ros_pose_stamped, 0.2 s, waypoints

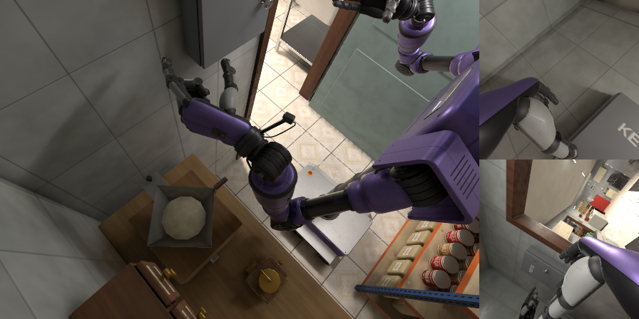R 560 -30 1617, -2 99 16, 100 1 5, 168, tips 26 -18 216, 37 182 218, 7 183 219, -22 184 213, -49 181 180. L 695 625 1625, 87 -50 5, -48 -85 -20, 94, tips 27 1 218, 27 -163 220, 11 -76 130, -17 -70 116, -37 -68 104. Camera 275 942 2174, 23 -34 -91, -69 -72 9
right_pose: {position: {x: 0.5598, y: -0.0299, z: 1.6167}, orientation: {x: -0.443, y: -0.475, z: -0.544, w: 0.530}}
right_gripper: {position: 0.1680}
right_thumb: {thumb_x: 0.0262, thumb_y: -0.0185, thumb_z: 0.2162}
right_index: {index_x: 0.0368, index_y: 0.1823, index_z: 0.2183}
right_middle: {middle_x: 0.0070, middle_y: 0.1831, middle_z: 0.2193}
right_ring: {ring_x: -0.0219, ring_y: 0.1838, ring_z: 0.2128}
right_little: {little_x: -0.0491, little_y: 0.1807, little_z: 0.1800}
left_pose: {position: {x: 0.6946, y: 0.6254, z: 1.6250}, orientation: {x: 0.645, y: -0.244, z: 0.715, w: 0.116}}
left_gripper: {position: 0.0938}
left_thumb: {thumb_x: 0.0266, thumb_y: 0.0007, thumb_z: 0.2181}
left_index: {index_x: 0.0265, index_y: -0.1627, index_z: 0.2195}
left_middle: {middle_x: 0.0107, middle_y: -0.0760, middle_z: 0.1304}
left_ring: {ring_x: -0.0171, ring_y: -0.0703, ring_z: 0.1160}
left_little: {little_x: -0.0370, little_y: -0.0684, little_z: 0.1044}

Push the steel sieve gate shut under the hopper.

right_pose: {position: {x: 0.5598, y: -0.0302, z: 1.6164}, orientation: {x: -0.443, y: -0.475, z: -0.545, w: 0.530}}
right_thumb: {thumb_x: 0.0261, thumb_y: -0.0185, thumb_z: 0.2162}
right_middle: {middle_x: 0.0069, middle_y: 0.1831, middle_z: 0.2193}
right_ring: {ring_x: -0.0220, ring_y: 0.1838, ring_z: 0.2128}
left_pose: {position: {x: 0.7162, y: 0.6611, z: 1.5360}, orientation: {x: 0.707, y: -0.226, z: 0.670, w: -0.005}}
left_gripper: {position: 0.0773}
left_thumb: {thumb_x: 0.0264, thumb_y: -0.0138, thumb_z: 0.2195}
left_index: {index_x: 0.0265, index_y: -0.1477, index_z: 0.2205}
left_middle: {middle_x: 0.0107, middle_y: -0.0759, middle_z: 0.1264}
left_ring: {ring_x: -0.0171, ring_y: -0.0713, ring_z: 0.1120}
left_little: {little_x: -0.0370, little_y: -0.0684, little_z: 0.1014}
